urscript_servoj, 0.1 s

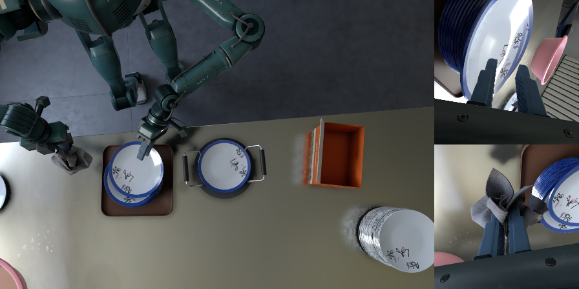R joints 111 48 -91 105 -82 96 -119, 465 -212 1030, 18 -2 -98, 8 100 -1, 7. L joints 85 37 -89 108 55 -40 -53, 540 -6 951, 56 -62 -56, 36 -43 83, 24. Torso joints 318. Base. Camera 716 199 2000, -13 2 -99, 29 96 -2
servoj([1.9424, 0.8406, -1.5881, 1.8262, -1.4243, 1.6803, -2.0769]) # right
rq_move(239) # right
servoj([1.4892, 0.6479, -1.5569, 1.8896, 0.9600, -0.6904, -0.9227]) # left
rq_move(199) # left
set_torso([0.318])
set_base([0.000, 0.000, 0.0000])

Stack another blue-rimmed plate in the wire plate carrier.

rq_move(241) # right
servoj([1.3915, 0.8009, -1.5244, 2.0420, 0.7960, -0.6080, -0.8539]) # left
set_base([0.000, 0.000, -0.0001])
